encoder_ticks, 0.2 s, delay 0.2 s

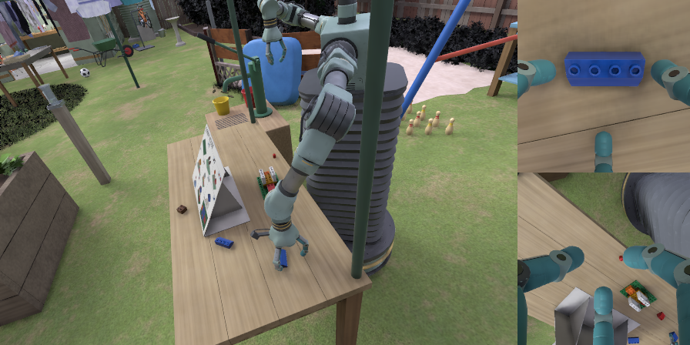R joints 101 44 -72 125 -118 135 82, 365 -188 420, 0 0 -100, -69 72 0, 39, tips 0 -28 146, 24 14 146, -24 14 146. L joints 44 95 -104 90 -92 35 -62, 172 639 28, 0 0 -100, 73 -68 0, 88, tips 0 52 147, 45 -26 146, -45 -26 147. Torso joints 420. Base. Camera -15 1163 802, 32 -73 -60, -95 -28 -16
3200,2552,1234,3475,711,3580,2980,39,0,-28,146,24,14,146,-24,14,146,2548,3133,868,3073,1004,2449,1344,88,0,52,147,45,-26,146,-45,-26,147,420,0,0,2048

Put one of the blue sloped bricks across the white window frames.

3200,2552,1234,3475,711,3580,2980,39,0,-28,146,24,14,147,-24,14,147,2541,3116,859,3057,1017,2429,1346,89,0,52,147,46,-27,146,-45,-26,146,420,0,0,2048
